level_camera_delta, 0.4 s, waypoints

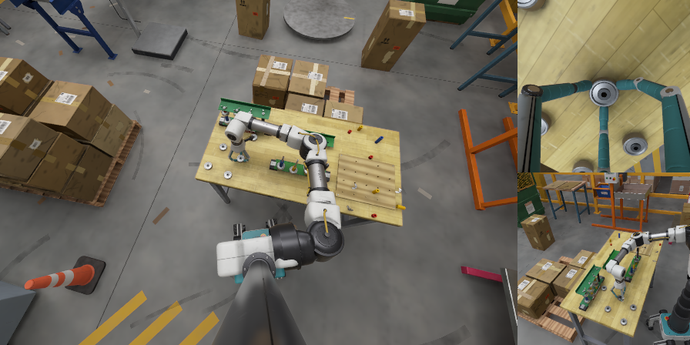R -112 1028 489, 0 100 0, -4 0 -100, 42, tips 0 -27 198, 23 14 199, -24 14 199. Base. Camera 1047, 0 93 36, 100 0 0

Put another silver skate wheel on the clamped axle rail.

R515458496500500500485t500511497i483489495m517490495 B500500500
